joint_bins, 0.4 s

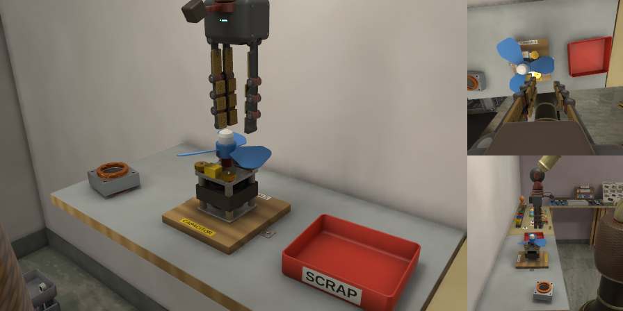R joints -11 12 33 95 -2 40 1, 556 99 224, 0 -2 -100, 19 -98 2, 40. Torso joints 313. Camera 171 -415 422, 54 75 -38, 80 -59 -1

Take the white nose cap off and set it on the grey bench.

109 141 123 112 129 136 140 78 128
